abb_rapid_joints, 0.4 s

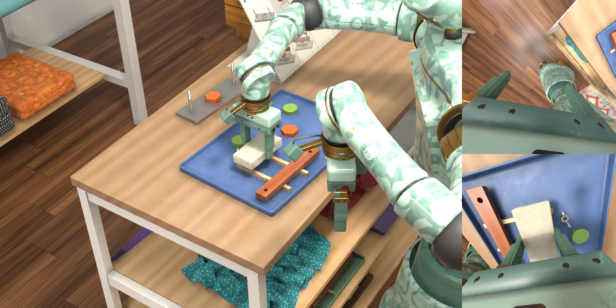R joints 102 20 -93 92 -124 105 -16, 523 -59 55, 1 0 -100, 82 -57 0, 57. L joints 143 77 -101 132 164 -132 106, 351 320 220, 0 0 -100, 0 -100 0, 110. Torso joints 227. Base. Camera 414 1307 1098, 10 -79 -61, -99 -8 -6
T_ROB_R: MoveAbsJ [102.5,20.3,-93.1,91.9,-123.9,104.7,-16.2], vmax, fine, tool0;
T_ROB_R: g_MoveTo 56.8;
T_ROB_L: MoveAbsJ [142.9,76.7,-100.9,132.0,164.0,-131.7,105.9], vmax, fine, tool0;
T_ROB_L: g_MoveTo 110.0;
Set_torso [227.2];
Set_base [0.0,0.0,0.0];

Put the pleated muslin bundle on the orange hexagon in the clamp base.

T_ROB_R: MoveAbsJ [103.7,20.4,-92.8,92.1,-123.1,105.7,-16.7], vmax, fine, tool0;
T_ROB_R: g_MoveTo 45.7;
Set_base [0.2,0.0,0.0];
